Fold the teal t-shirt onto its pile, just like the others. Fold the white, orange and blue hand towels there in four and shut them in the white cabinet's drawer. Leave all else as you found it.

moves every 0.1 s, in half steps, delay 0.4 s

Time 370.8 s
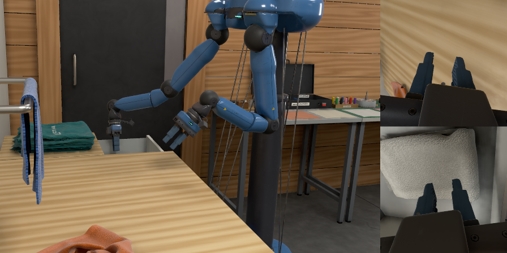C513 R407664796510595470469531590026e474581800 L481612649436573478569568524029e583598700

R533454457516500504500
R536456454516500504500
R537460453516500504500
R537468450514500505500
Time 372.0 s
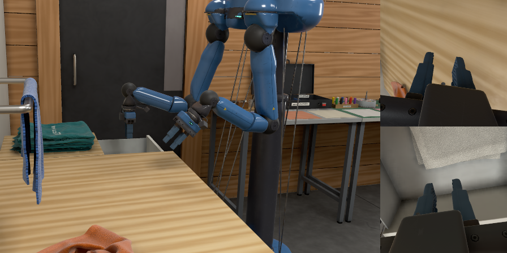C513 R429639768499600503467497594026e505597785 L481612649436573478569568524029e583598700

R535490456511500503500
R526492464509500503500
R519494474506500503500
R511496486503500500500
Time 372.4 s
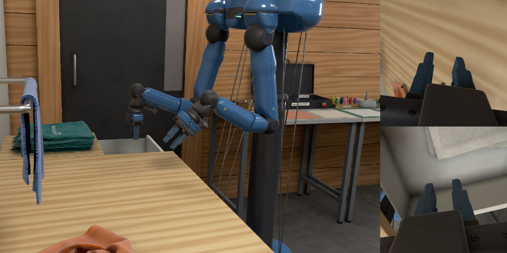C513 R437636757495599512467487593026e510598782 L481612649436573478569568524029e583598700

hold
hold
hold
R490512504500500500512
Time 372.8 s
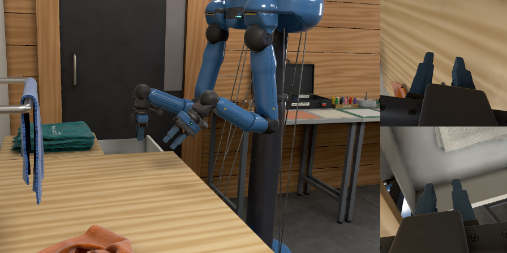C513 R443635750493598519467480592026e512598780 L481612649436573478569568524029e583598700

R479524507497500500500
R469538512
R461548515497500500500
R458552515
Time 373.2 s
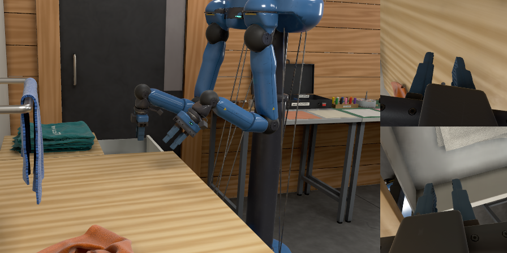C513 R442636750494598519467480592026e512598780 L481612649436573478569568524029e583598700

R459552516497500500500
R459552516496500499500
R459554516
R461554515497498500500
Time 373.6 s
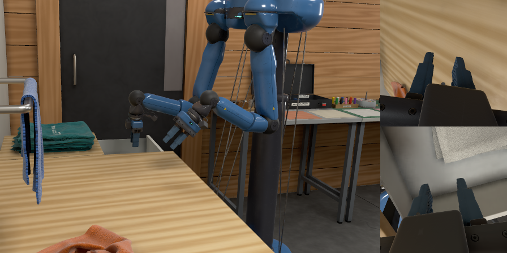C513 R434646753494598517467482593038e508597779 L481612649436573478569568524029e583598700

R465556513
R468558510497496500500
R472560509496494499500
R476562507496494499500
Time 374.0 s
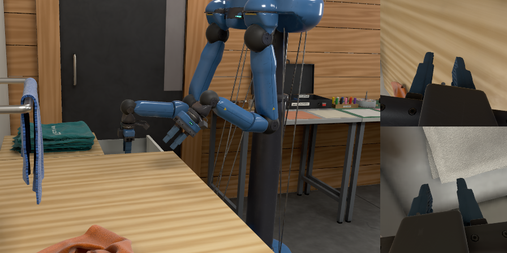C513 R425658756495599514467485593038e501595779 L481612649436573478569568524029e583598700

R482560505497496500500
R489550503
R496536501
R500518500
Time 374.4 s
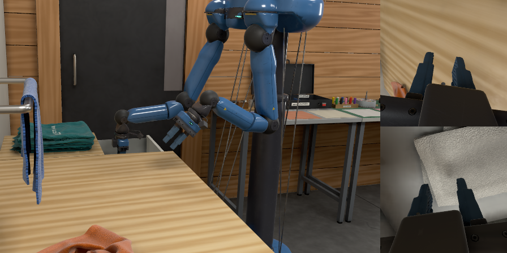C513 R419670758496599512464487592038e495593778 L481612649436573478569568524029e583598700

hold
hold
hold
R500504500
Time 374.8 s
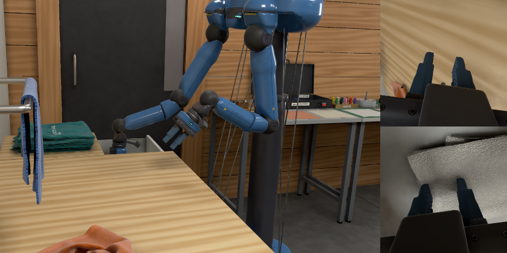C513 R417681759496599511463488592038e488589776 L481612649436573478569568524029e583598700

hold
R501502501
R501504501
hold
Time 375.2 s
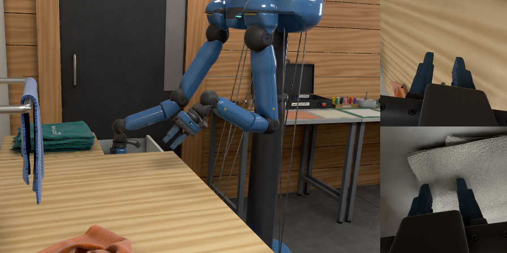C513 R417681759496599511463488592038e488589776 L481612649436573478569568524029e583598700

R500504500
hold
R500504500
hold
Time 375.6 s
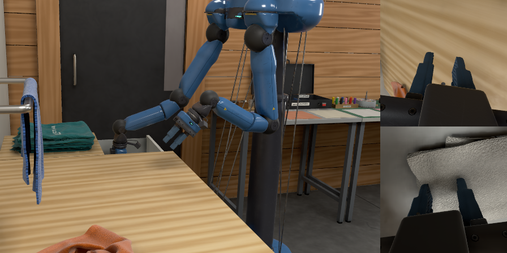C513 R417681759496599511463488592038e487589776 L481612649436573478569568524029e583598700

R501504501
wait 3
R500506500
R500506500499498499493
hold
R501504501500500500500
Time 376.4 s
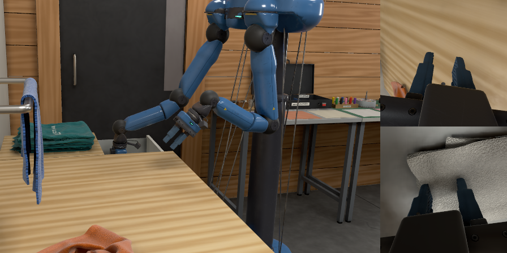C513 R417681759496599511463488592038e487588776 L481612649436573478569568524029e583598700

hold
R500506500500500500494
hold
R503506500499500499493
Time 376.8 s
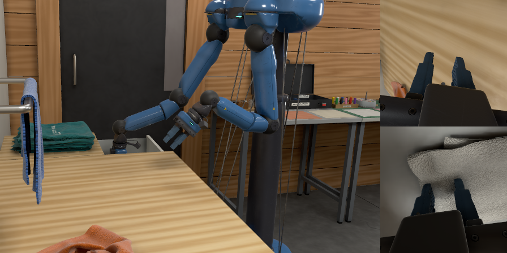C513 R417681759496599511462488592031e487588776 L481612649436573478569568524029e583598700

hold
R500506500500500500493
hold
R503508500499500499492
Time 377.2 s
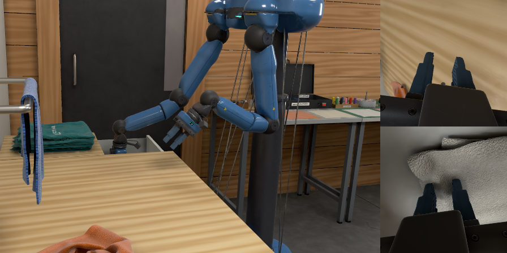C513 R416682759495599511462488592021e487588776 L481612649436573478569568524029e583598700

R503506500499500499492
R503506500499500499495
R503508500500500500495
hold
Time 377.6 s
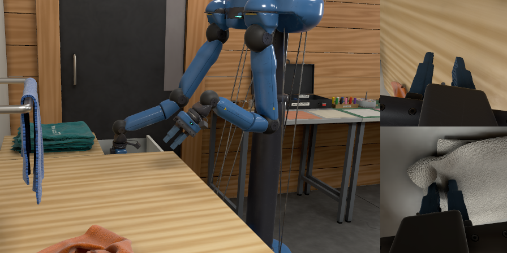C513 R416682759495599511462488592010e487588776 L481612649436573478569568524029e583598700

hold
hold
hold
R500494503
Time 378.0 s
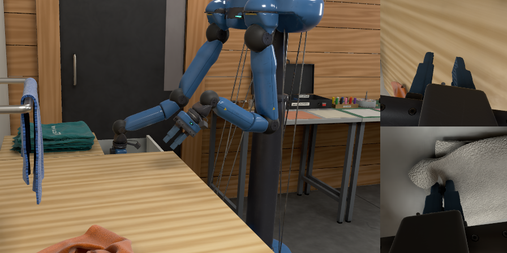C513 R416681759495599511462488592008e487588776 L481612649436573478569568524029e583598700

R501484504500502497500
R502472507
R499460510499504499500
R496454513
R495452517
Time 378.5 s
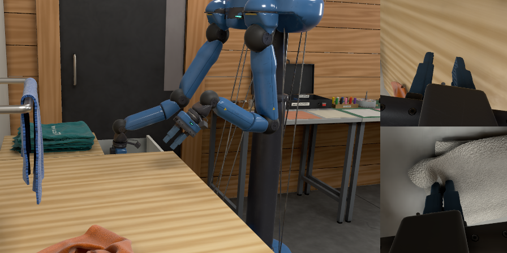C513 R417680759496599511463488592007e488589777 L481612649436573478569568524029e583598700

R492454523499500499500
R490456524
R492458526499500499500
R491458527
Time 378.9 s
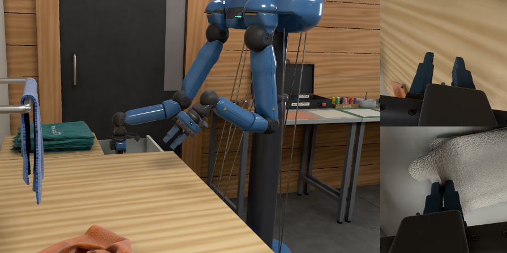C513 R416671762497599511464489593007e491591778 L481612649436573478569568524029e583598700

R491460530499500499500
R489464531496500499500
R488466533
R488466536497500500500
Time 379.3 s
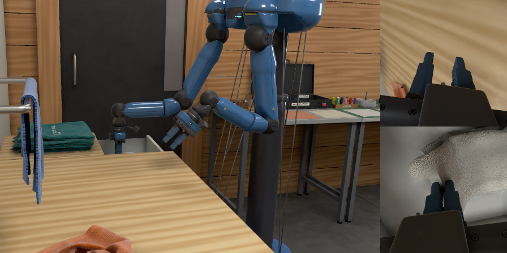C513 R414660768497600509464490593007e492592782 L481612649436573478569568524029e583598700

R489468534497500497500
R489470531497500497500
R490474524
R493482518499500499500
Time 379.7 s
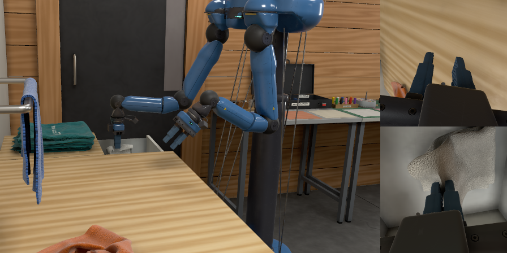C513 R411653774498600507464493593007e492592784 L481612649436573478569568524029e583598700

R496490510
hold
hold
hold
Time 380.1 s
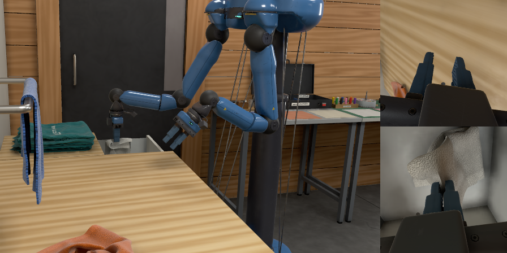C513 R409648781499600505464495593007e490591786 L481612649436573478569568524029e583598700

hold
hold
hold
hold
hold
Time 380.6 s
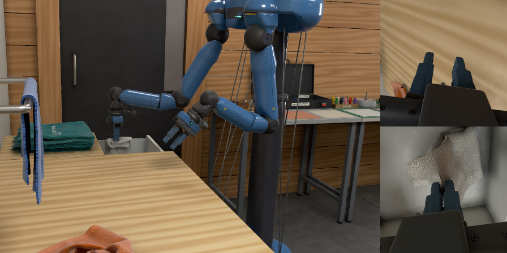C513 R409647781499600505464495593007e489591787 L481612649436573478569568524029e583598700

hold
R504506493
R507512484
R508520477501500501500
R509524470503500503500
R511528466503500503500
R512530464503502503500
R514532466503502503500
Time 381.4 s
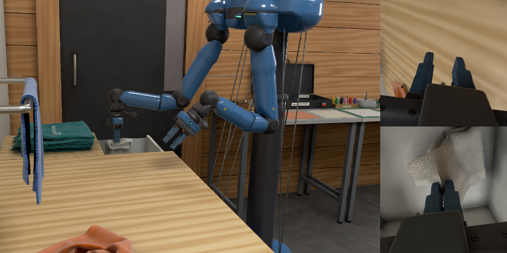C513 R410650778499600505464495593007e490591786 L481612649436573478569568524029e583598700

R512532467503500503500
R511532469
R509534470503500500500
R509538473
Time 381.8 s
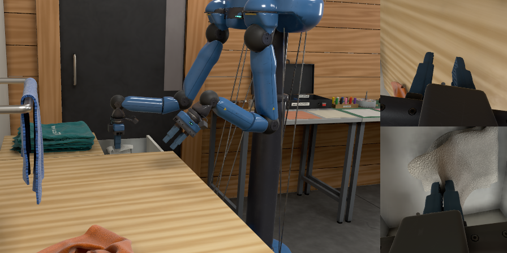C513 R413656771497600508465491593007e492592783 L481612649436573478569568524029e583598700

R508538474501500501500
R508540477
R508540477
R507540482
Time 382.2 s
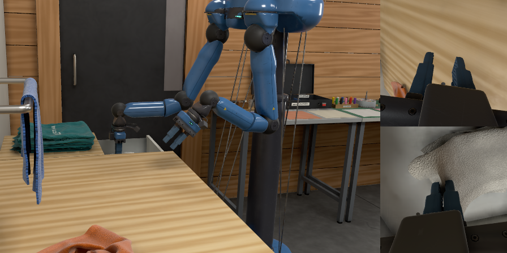C513 R415663765497599510465489593007e493592781 L481612649436573478569568524029e583598700

R504538484
R503532489
R504524493
hold
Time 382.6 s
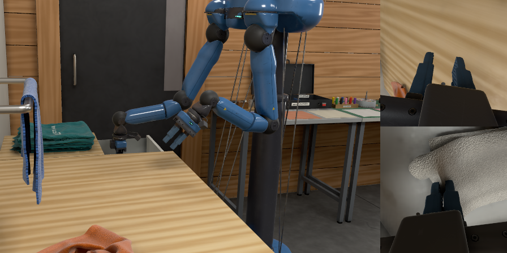C513 R417674759496599511465489593007e491591778 L481612649436573478569568524029e583598700

R500502500501500501500
R500500500
hold
R500498500500500500537
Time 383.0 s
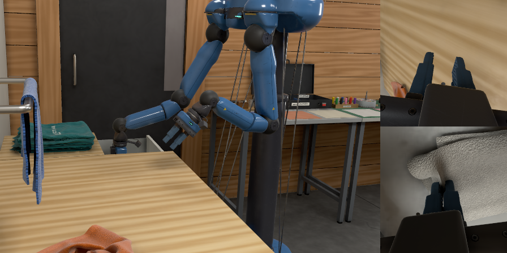C513 R417679758496599511465489593007e489590776 L481612649436573478569568524029e583598700

hold
R500500500
hold
hold
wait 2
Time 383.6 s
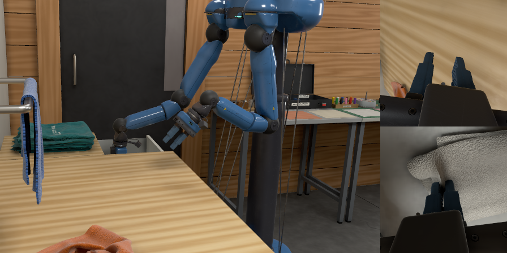C513 R417679758496599511465488593007e489590776 L481612649436573478569568524029e583598700

hold
hold
hold
hold
hold
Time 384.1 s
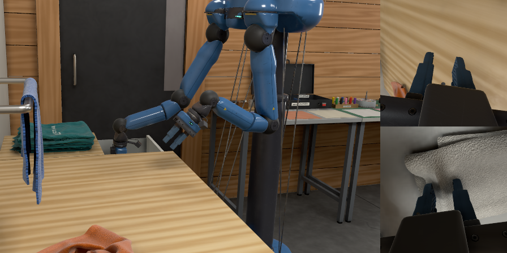C513 R417679758496599511465488593034e489589776 L481612649436573478569568524029e583598700

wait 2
R500490500499498499500
R500482500497494497500
R501476499497490497500
R501472499496488496500
R501474499496480496500
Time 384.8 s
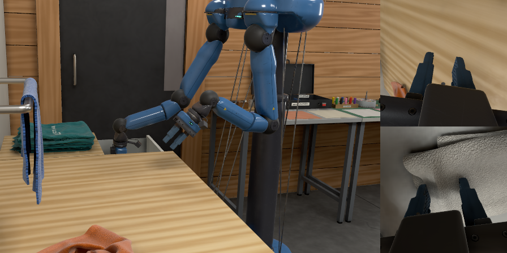C513 R417679758496599511465488593044e489589776 L481612649436573478569568524029e583598700

R501480499497470497500
R500488500499464499500
R500492500499462499500
R501494499500462497500
